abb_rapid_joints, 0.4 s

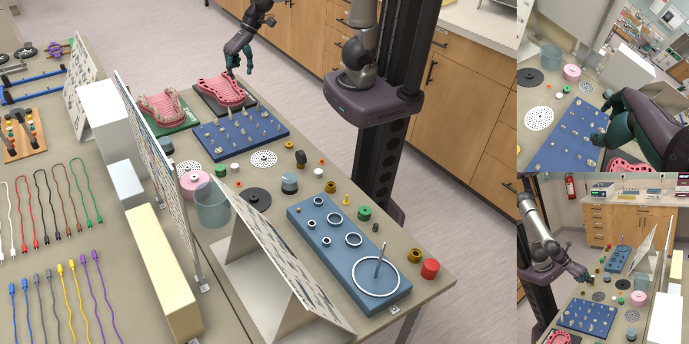R joints 12 2 -14 116 41 39 -60, 457 -85 268, -2 10 -100, 99 15 0, 29, tips 15 15 125, 15 76 126, 6 43 74, -10 40 66, -22 39 59. Torso joints 677. Base. Camera 792 1080 923, -23 -70 -67, -94 35 -5
MoveAbsJ [11.8,2.5,-13.9,116.4,40.9,39.0,-59.6], vmax, fine, tool0;
g_MoveTo 29.2;
Set_thumb [15.1,15.3,124.8];
Set_index [15.4,75.8,125.7];
Set_middle [5.8,43.2,74.3];
Set_ring [-9.8,39.9,66.3];
Set_little [-21.7,38.9,59.3];
Set_torso [677.1];
Set_base [0.0,0.0,0.0];

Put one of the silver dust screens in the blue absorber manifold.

MoveAbsJ [14.0,13.8,-9.6,120.7,61.1,42.0,-84.6], vmax, fine, tool0;
g_MoveTo 19.1;
Set_thumb [15.2,24.6,123.7];
Set_index [15.9,68.7,124.7];
Set_ring [-9.8,39.9,66.1];
Set_little [-21.5,38.9,59.3];
Set_base [-0.1,0.2,0.0];
